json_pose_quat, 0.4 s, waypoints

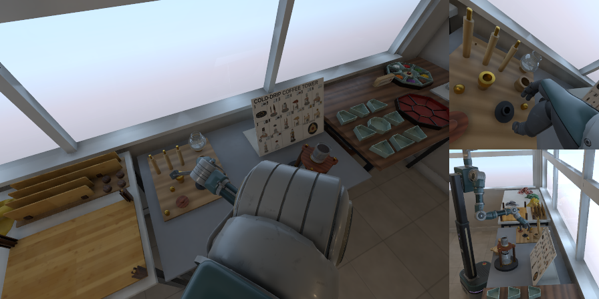R 372 -399 96, 0 0 -100, 58 -82 0, 57, tips 15 11 125, 23 82 125, 6 83 125, -10 41 65, -21 39 59. Base. Head -61 53. Camera 87 -69 844, 29 -53 -80, -88 -48 0
{"arm": {"position": [0.372, -0.399, 0.096], "rotation": [0.002, -0.953, -0.302, 0.002], "gripper": 0.057, "thumb": [0.015, 0.011, 0.125], "index": [0.023, 0.082, 0.125], "middle": [0.006, 0.083, 0.125], "ring": [-0.010, 0.041, 0.065], "little": [-0.021, 0.039, 0.059]}, "base": [0.000, 0.000, 0.000], "head": [-1.070, 0.921]}

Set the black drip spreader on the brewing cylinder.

{"arm": {"position": [0.383, -0.392, 0.075], "rotation": [0.002, -0.953, -0.302, -0.001]}, "head": [-1.069, 0.921]}
